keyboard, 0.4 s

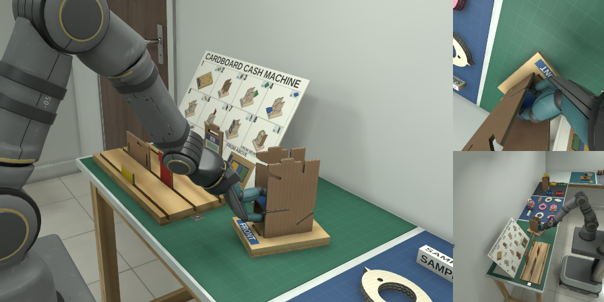R 105 418 758, 94 8 32, -9 100 1, 13, tips 13 26 105, 19 51 105, 4 52 105. Base. Camera 473, 1 38 92, 100 -3 0

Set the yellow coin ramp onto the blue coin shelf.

> a9 s2 z5 middle -1 0 0
